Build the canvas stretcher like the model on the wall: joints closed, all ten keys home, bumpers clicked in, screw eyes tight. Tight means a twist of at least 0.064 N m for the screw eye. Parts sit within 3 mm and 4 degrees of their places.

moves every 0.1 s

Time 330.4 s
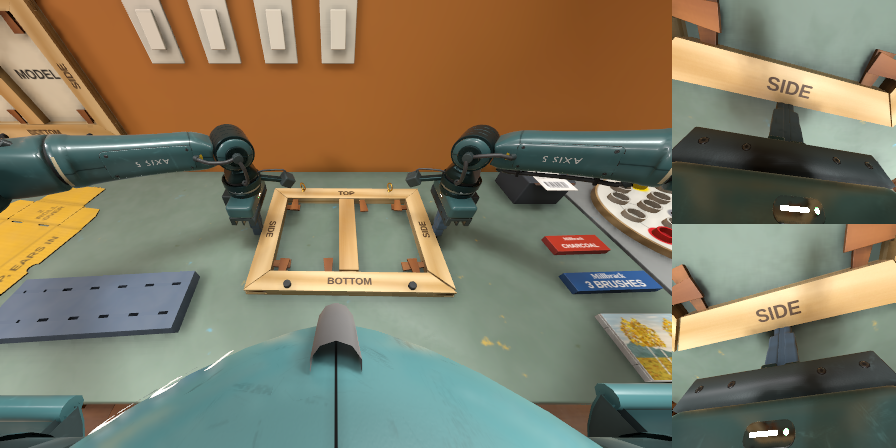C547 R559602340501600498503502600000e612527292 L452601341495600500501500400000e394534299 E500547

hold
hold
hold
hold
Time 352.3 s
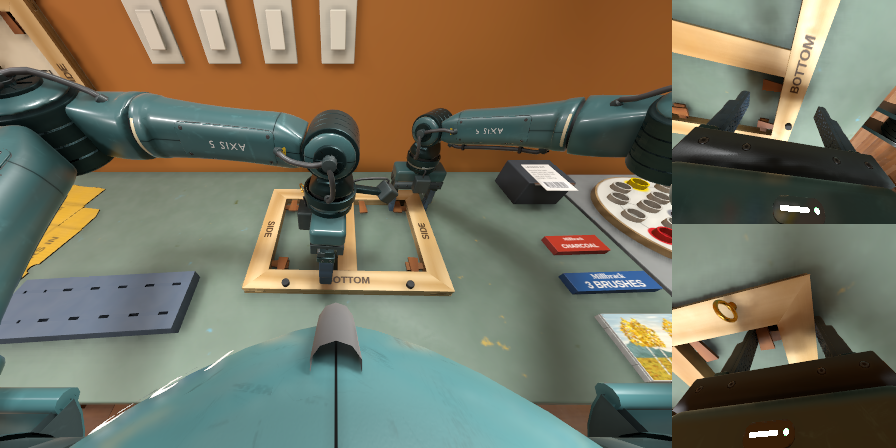C547 R547604363499600499600501499076e591524307 L494585313493600501498500400091e424525313 E500547

hold
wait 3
R500500500500500500514
hold
hold
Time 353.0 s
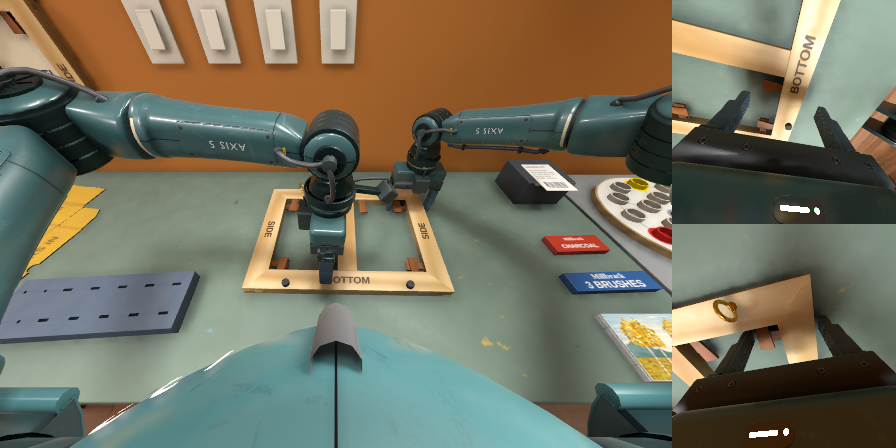C547 R547604363499600499600501499090e591524307 L494585313493600501498500400091e424525313 E500547

hold
R500494500
R500483500
R497473500500497500500
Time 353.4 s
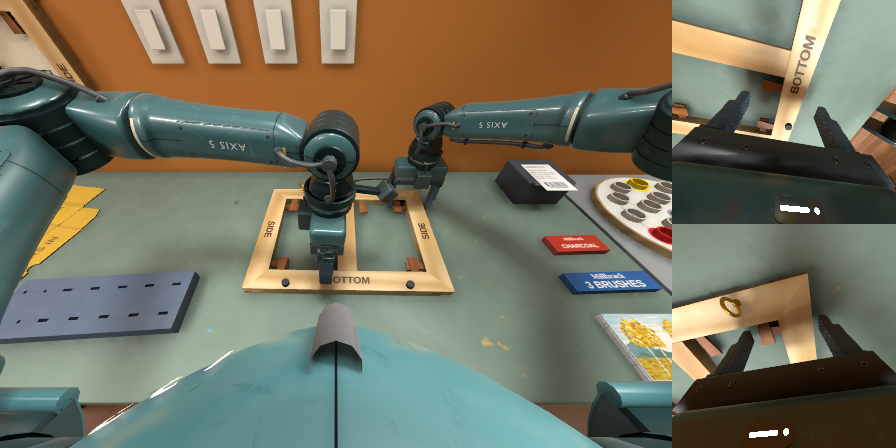C547 R547599363499600499600501499090e591523306 L494585313493600501498500400091e424525313 E500547

R493467501500490500500
R487469502500480500520
R481477504500471499500
R476488505500465499500
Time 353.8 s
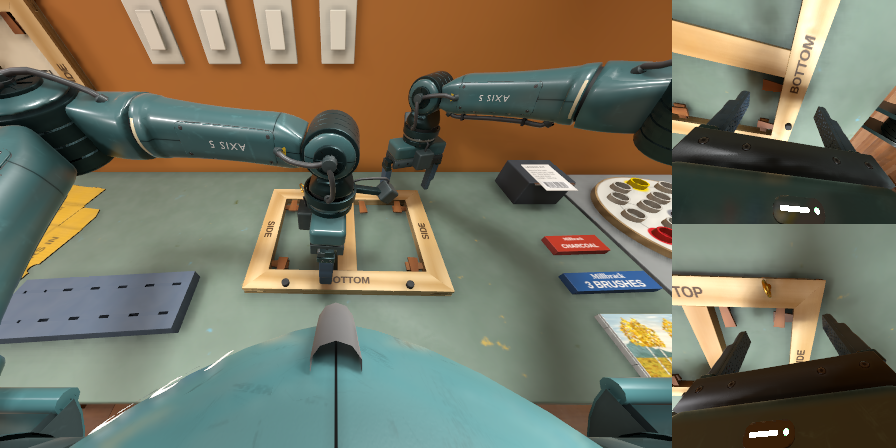C547 R540588364500600499595500531105e589519307 L494585313493600501498500400091e424525313 E500547

R474495505500462500500
R474498505500462500500e479501508
R474499505500462500500 Le499495499
R474499505501462500500
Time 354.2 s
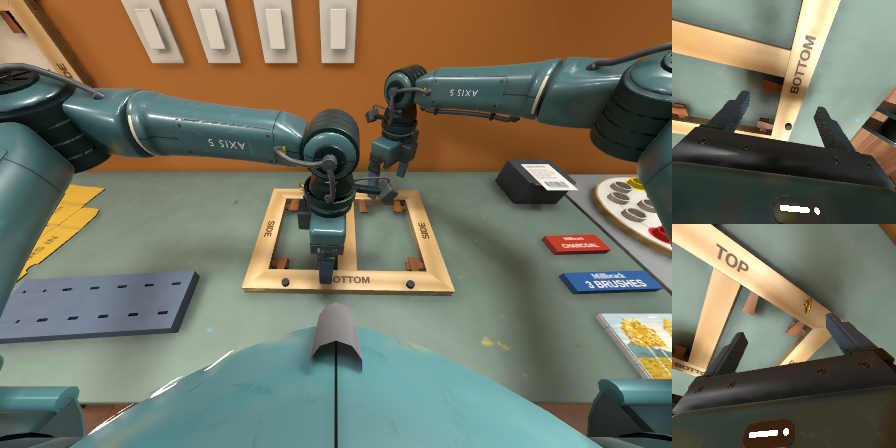C547 R531587366500600499570501572110e580519310 L494585313493600500498500400091e424524312 E500547

R475500505501462500500
R475502505500462500500
R475504505500462500500
R479510504500468500500
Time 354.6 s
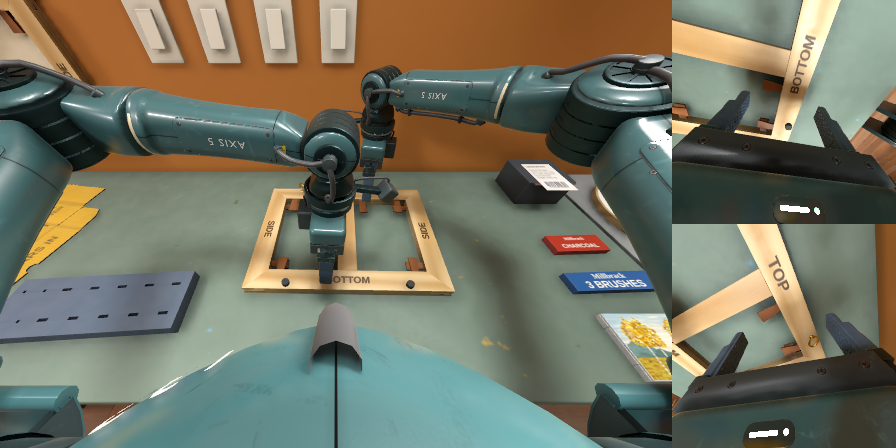C547 R519588368500600500516500599110e571522313 L494585313493600501498500400091e424524312 E500547

R486517503500479500500
R493516502500490500500
R498509501
hold
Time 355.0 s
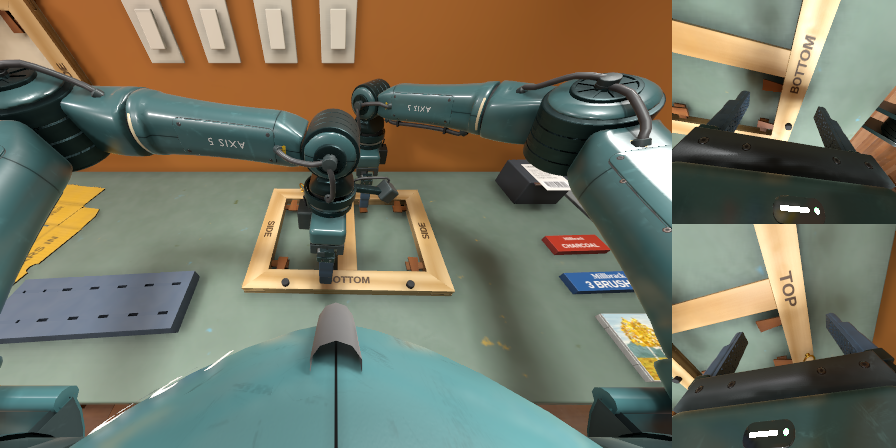C547 R516593368500600500502500600110e567526314 L494585313493600501498500400091e424524312 E500547

hold
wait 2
R500507499
R499515499500499501500
R500519499
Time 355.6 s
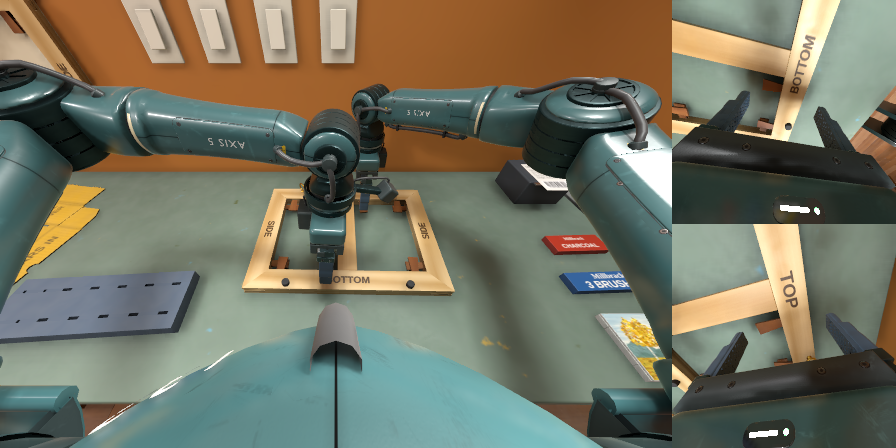C547 R516596368499600500502500600110e568528314 L494585313493600501498500400091e424524312 E500547

R500517500
R500515499
R499513500
R500508500
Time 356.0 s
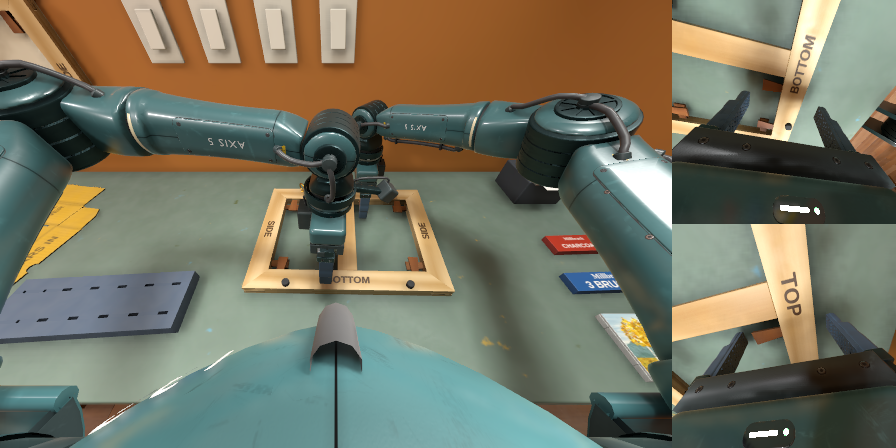C547 R516603368499600500501500600110e567531315 L494585313493600501498500400091e424524312 E500547

hold
hold
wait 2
R500500500499500500463
hold
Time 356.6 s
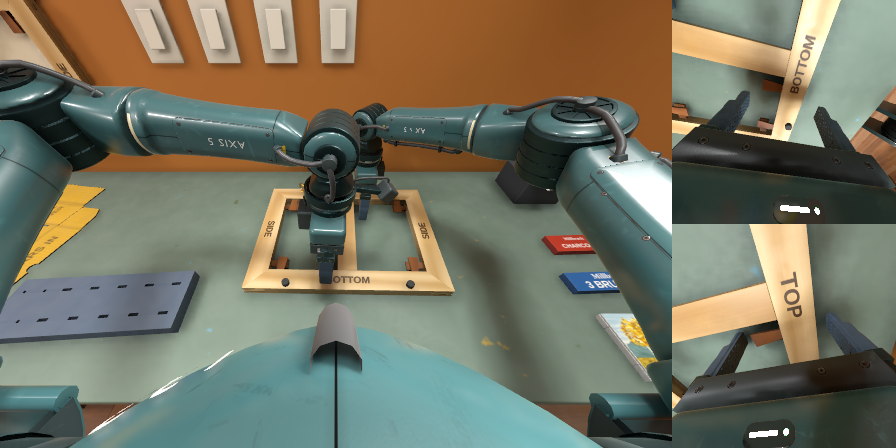C547 R516603368499600499501501600110e567532315 L494585313493600501498500400091e424524312 E500547

hold
hold
hold
hold
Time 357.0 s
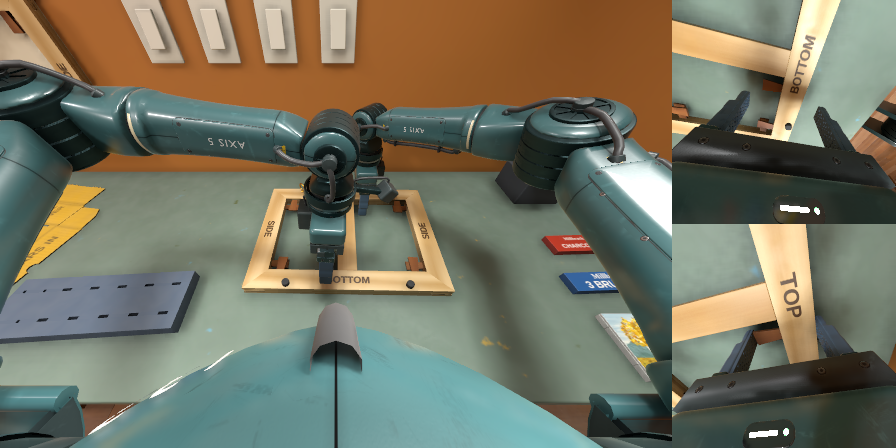C547 R516603368499600499501501600077e567532315 L494585313493600501498500400091e424524312 E500547

hold
hold
hold
R500500500500500500507
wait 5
R500500500500500500514
hold
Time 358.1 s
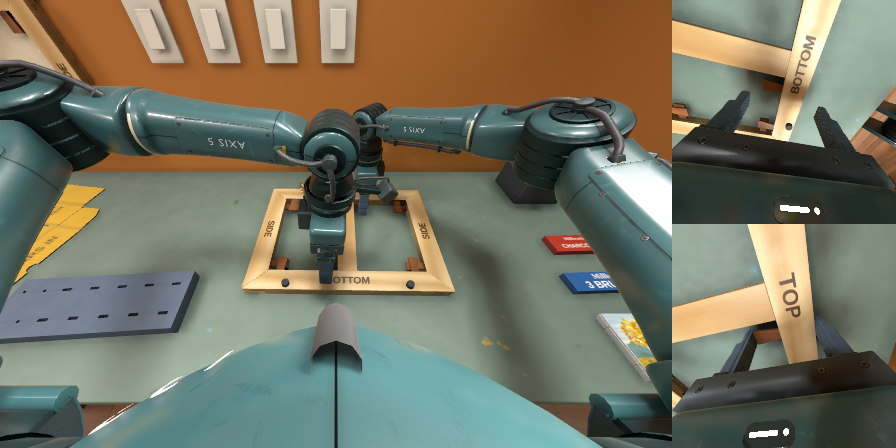C547 R516603368499600499502501600078e567532315 L494585313493600501498500400091e424524312 E500547

hold
hold
R500494500
R500485500
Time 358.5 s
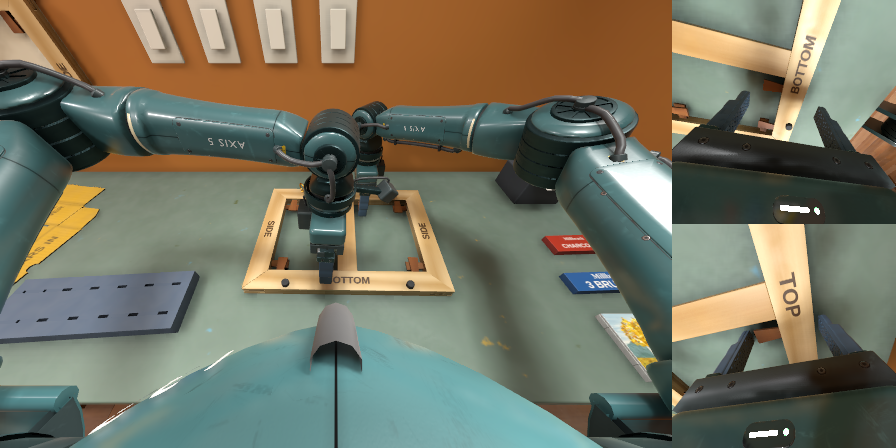C547 R516602368499600499502501600090e567531315 L494585313493600500498500400091e424524312 E500547

R506477500
R517476499
R533481499501500499520
R547491500
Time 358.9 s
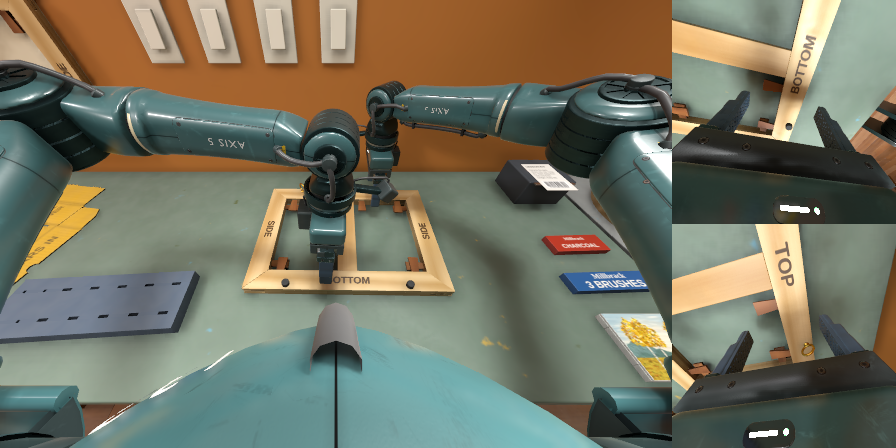C547 R523594368500600500502500600093e574526313 L494585313493600501498500400091e424524312 E500547

R549498500e535494489
R540500500500499500500
R523499499
R510500499
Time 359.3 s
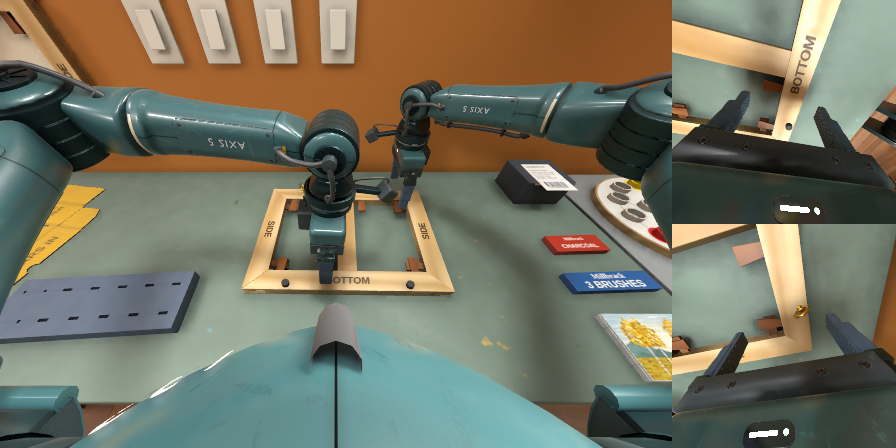C547 R540593368500600500500500600110e585525309 L494585313493600501498500400091e424524312 E500547

hold
hold
hold
hold
R501509500499501500500
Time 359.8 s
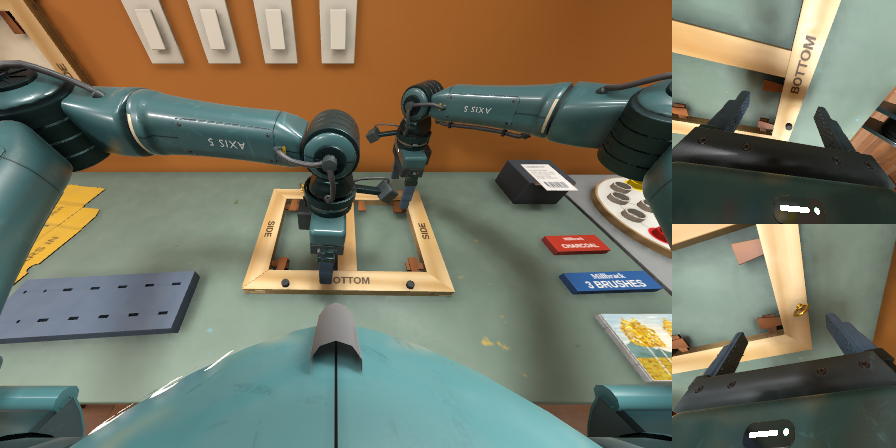C547 R540593368500600500501500600110e586525309 L494585313493600501498500400091e424524312 E500547

R503516500
R503519500
R502517500500501500500
R500516499
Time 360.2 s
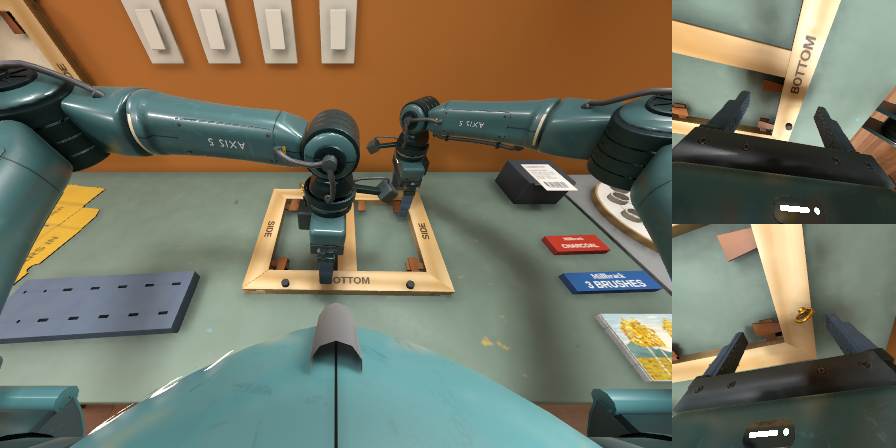C547 R541601368500600499502501600110e586528310 L494585313493600501498500400091e424524312 E500547

R500514500
R500509500
hold
hold
hold
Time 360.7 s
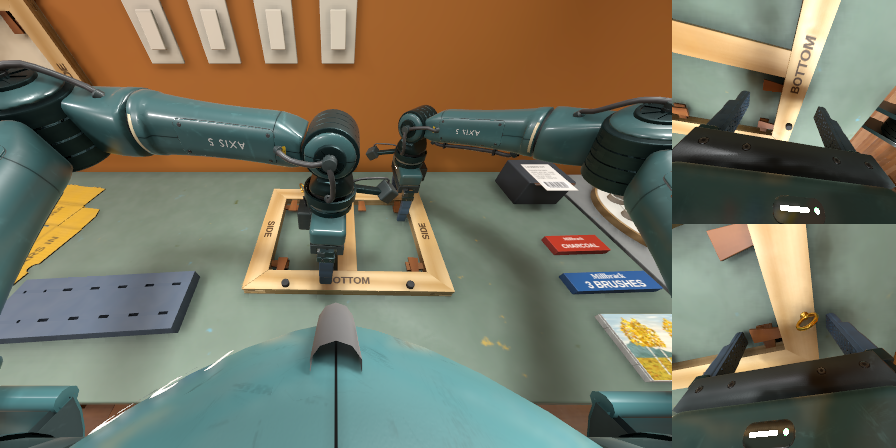C547 R541604368500600499502501600110e586530310 L494585313493600501498500400091e424524312 E500547

hold
R500499500500500500463
hold
hold
hold
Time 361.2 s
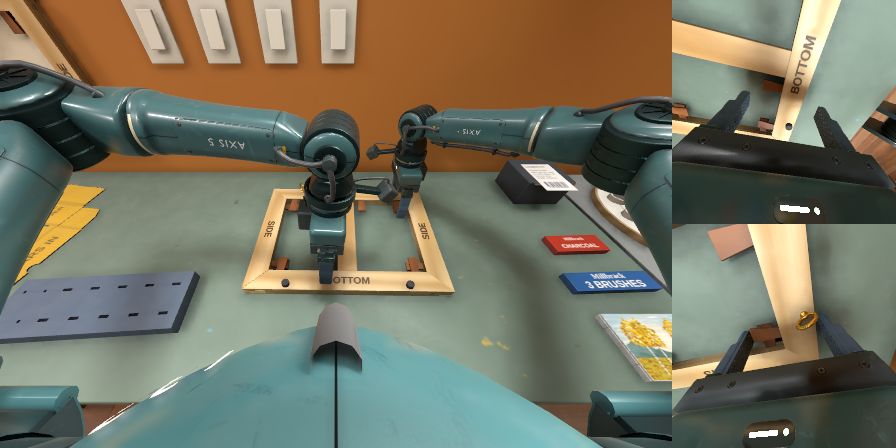C547 R541604367500600499502501600091e586530310 L494585313493600501498500400091e424524312 E500547

hold
hold
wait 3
R499500500500500500507
hold
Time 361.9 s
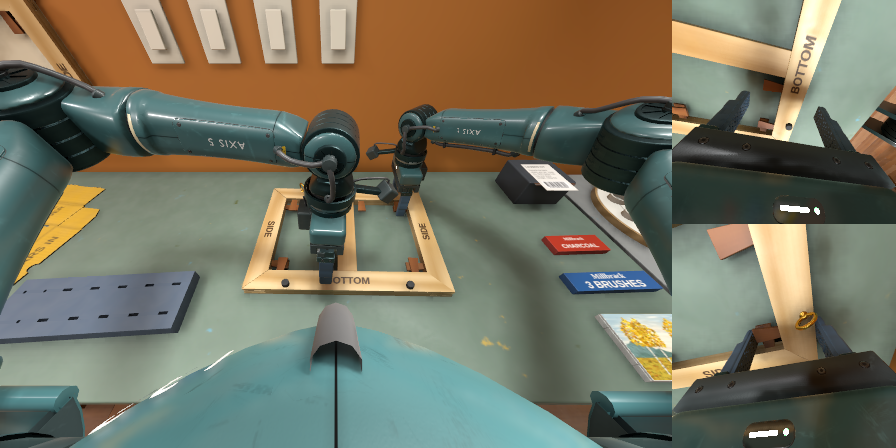C547 R541604368500600499502501600076e586530310 L494585313493600501498500400091e424524312 E500547

hold
R500500500
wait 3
R500500500500500500514 L490496500
R500499500 L479492501
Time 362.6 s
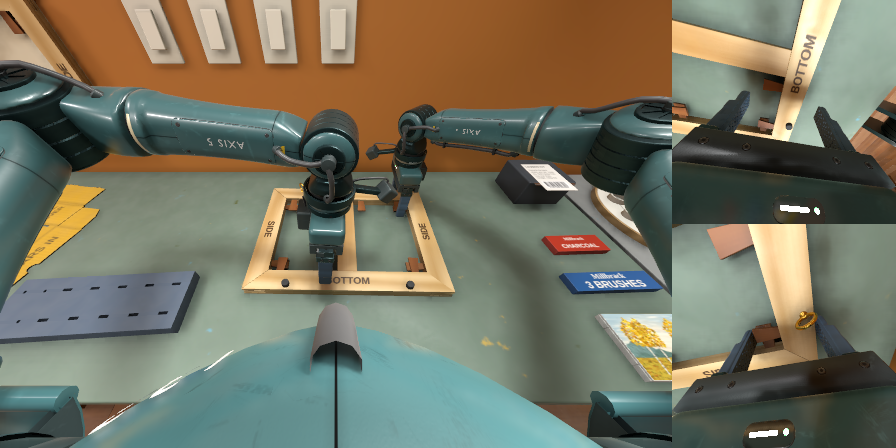C547 R541604368500600499502501600081e585530310 L494585313493600500498500400091e422524312 E500547

R500489500 L466487501
R500478499 L458485501
R499468495 L462486500
R499466487500500500520 L472490500
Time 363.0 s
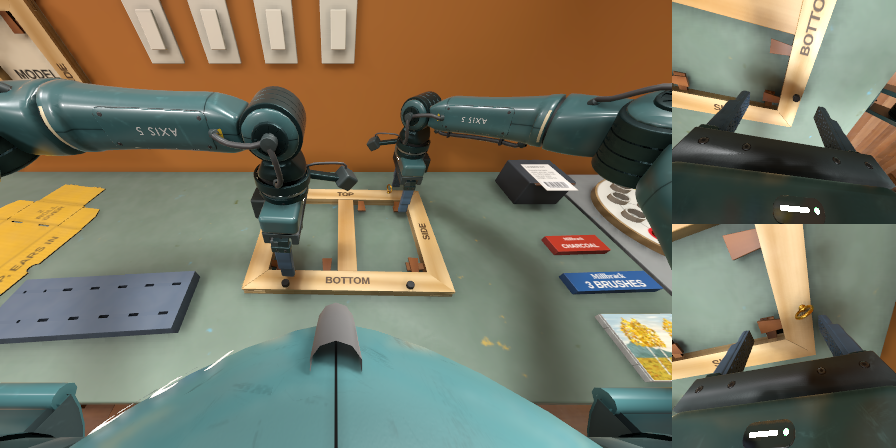C547 R541596367500600499502501600090e587526309 L478579313494600501498500400091e407522306 E500547

R500473470 L486495500
R499483454e527481482
R498492442e530484479
R497497436500500500500e529488478 L500500500
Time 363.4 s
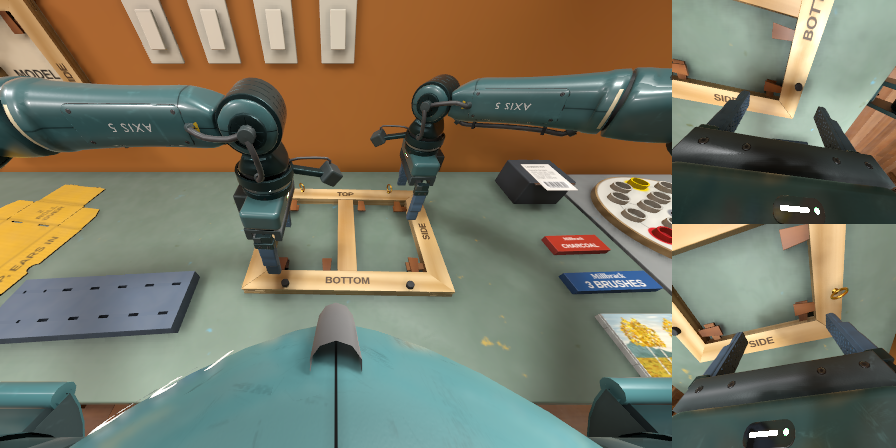C547 R540588353500600500502500600110e597519302 L474578313493600500498500400091e404522304 E500547

R497500433
R496501433500500500500
R496503435
R497506440e515497486
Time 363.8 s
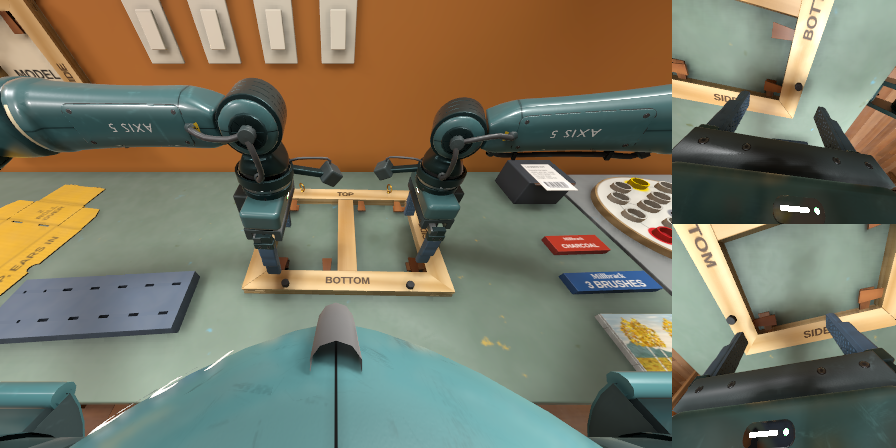C547 R539587322500600501502499600110e607517294 L474578313493600500498500400091e404522304 E500547

R498513458
R499519478
R499516493
hold
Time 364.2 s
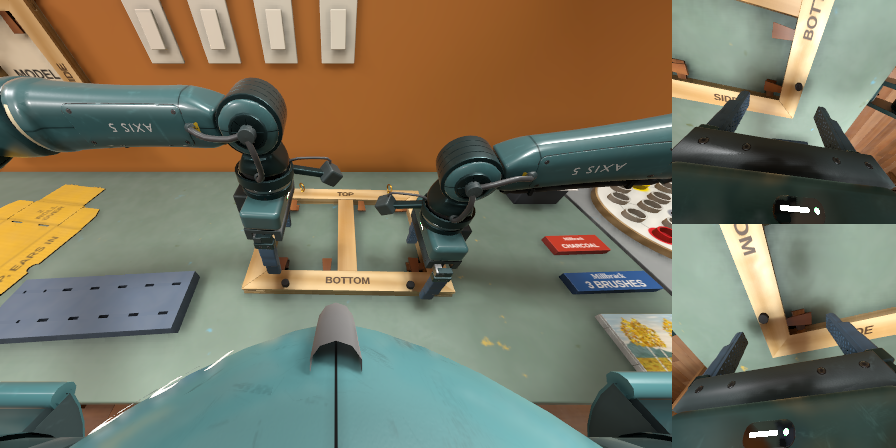C547 R538593310500600500502500600110e609518292 L474578313493600500498500400091e404522304 E500547

hold
hold
R500500500
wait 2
R502507500
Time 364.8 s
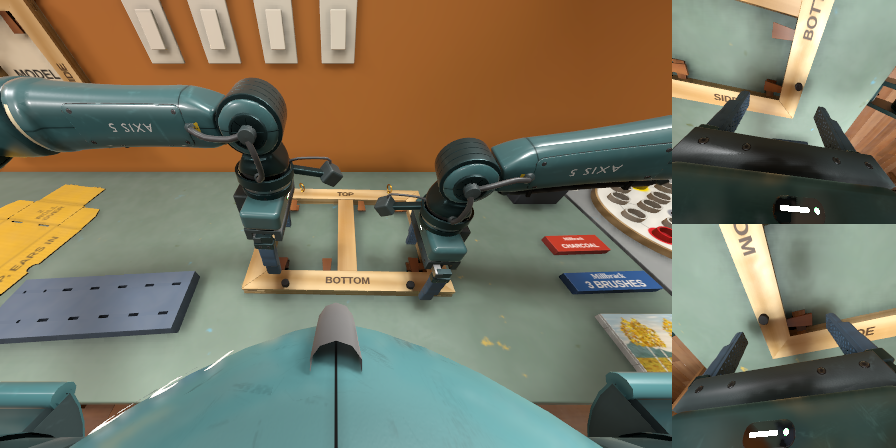C547 R538593310500600500502500600110e609518293 L474578313493600500498500400091e404522304 E500547

R504514501499500500500
R504518501
R502517501
R500515499
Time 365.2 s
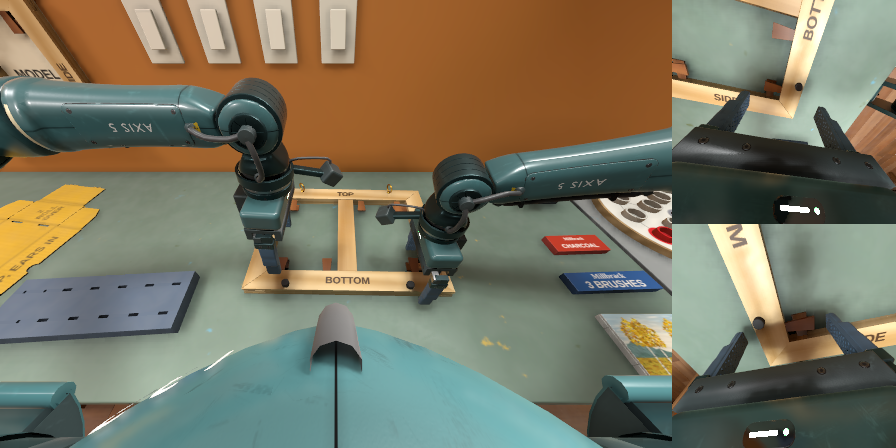C547 R540600311500600499502501600110e609522293 L474578313493600500498500400091e404522304 E500547

R500513499
R500508500
hold
hold
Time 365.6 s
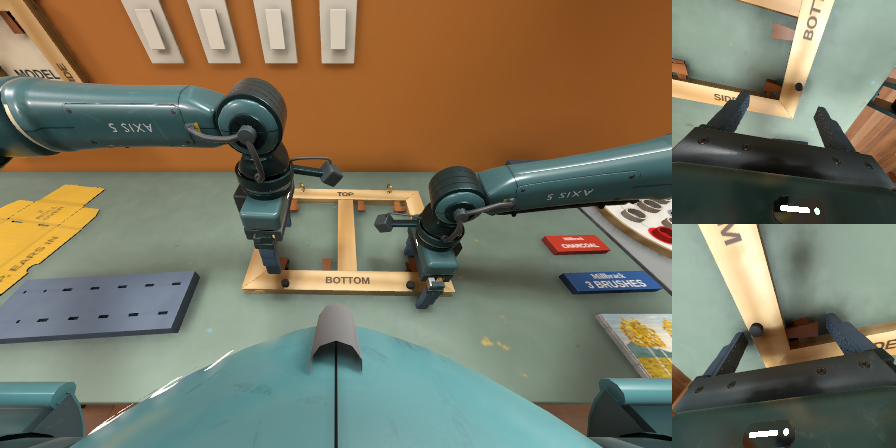C547 R540603311500600499502501600110e609523294 L474578313493600500498500400091e404522304 E500547

hold
hold
R500500500500500500463
hold
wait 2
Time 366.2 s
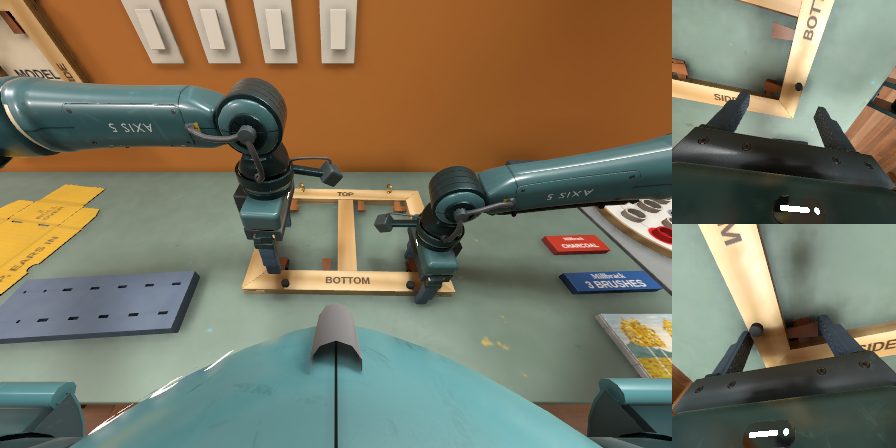C547 R540603311500600499502501600088e609523294 L474578313493600500498500400091e404522304 E500547

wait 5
R500500500500500500507
hold
hold
hold
hold
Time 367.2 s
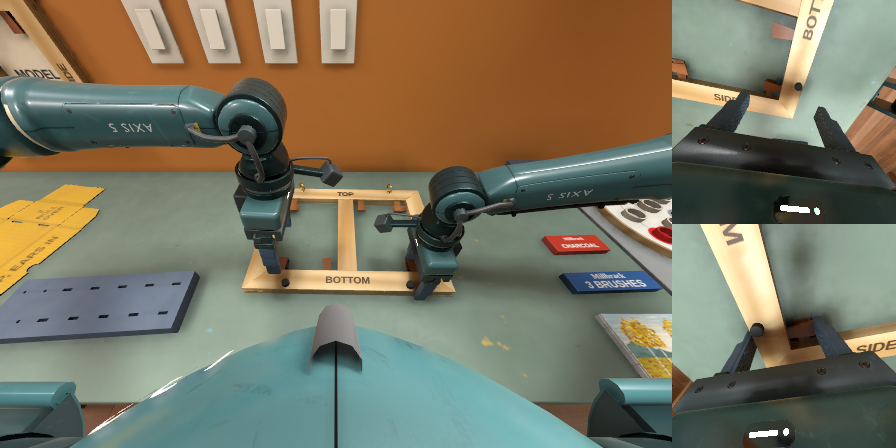C547 R540603310500600499501501600076e609523294 L474578313493600500498500400091e404522304 E500547

R500500500500500500514 L498502501500492500520
R500498500 L496505503500483499500
R500491500 L493508504500474499500
R500482500e503488495 L492509504500469499500
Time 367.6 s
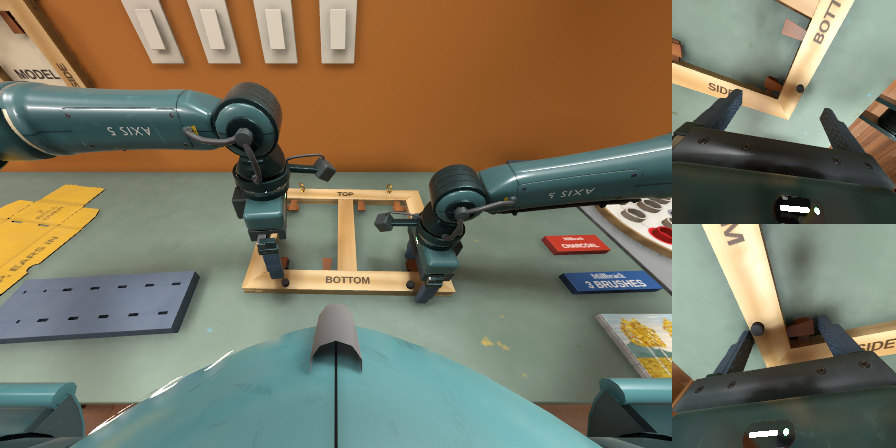C547 R540602311500600499501501600090e609523294 L472579314494600499520500402110e402523303 E500547

R500473500 L492510505500466499500
R500468500 L491511506500464499500
R500470500 L491511506501464499500
R500476500 L491511505501464499500e489502493
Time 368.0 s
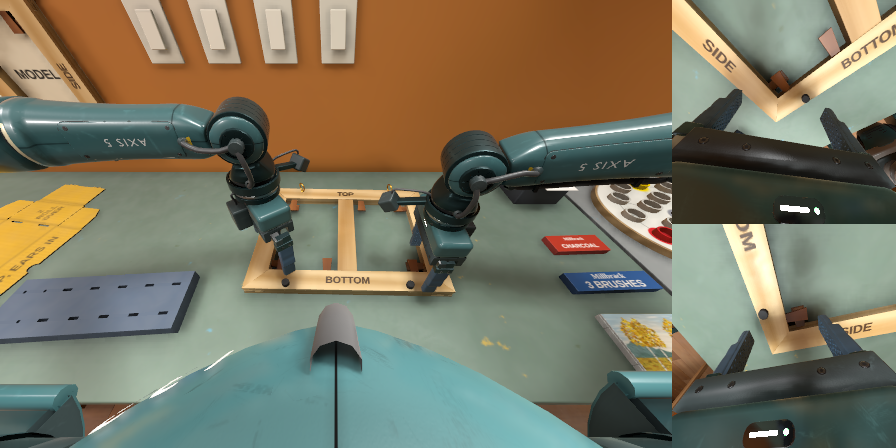C547 R540591311500600499501501600090e610517291 L469583316497600497560500420110e398525301 E500547

R500487500 L492510505501465499500e492500494
L491510506501465499500
L491510506501465499500
R500500500 L491511505501466500500
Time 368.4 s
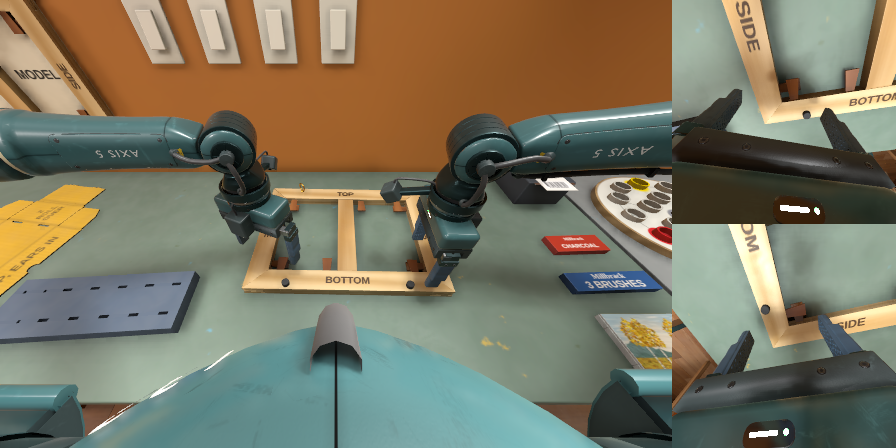C547 R540587311500600499501501600090e610516290 L465588319500600499594500466110e394526298 E500547

L493509504501471500500
L495506504501478500500
L497503502500488500500
L499501501500496500500
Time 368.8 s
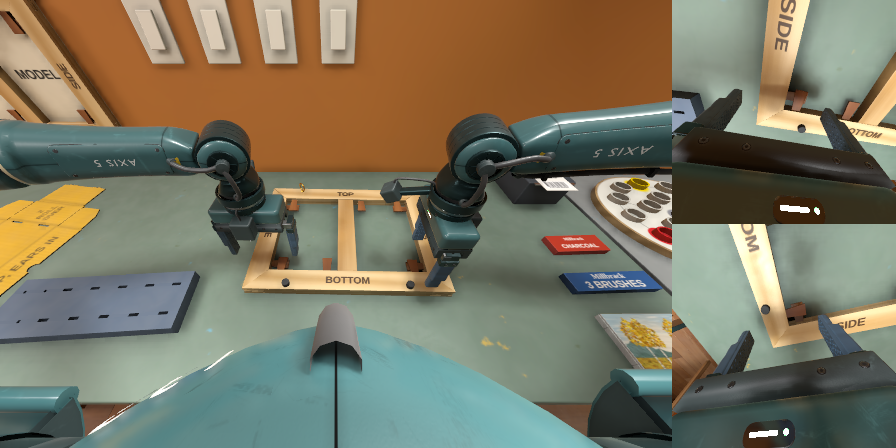C547 R540587311500600499501501600090e610516290 L463591320500600500600500498110e392528297 E500547

hold
hold
hold
L501508499
L502517499500500501500
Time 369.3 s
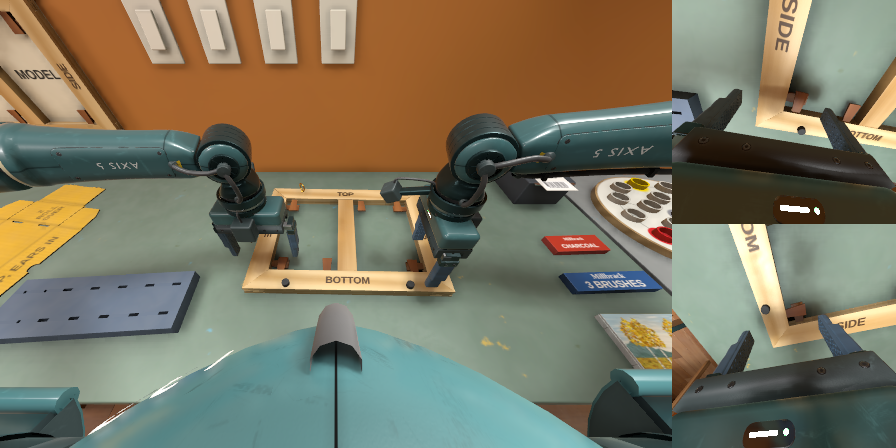C547 R540587311500600499501501600090e610516290 L463593320500600500600500498110e392528297 E500547

L501520498
L501518499
L500516499
L500515500
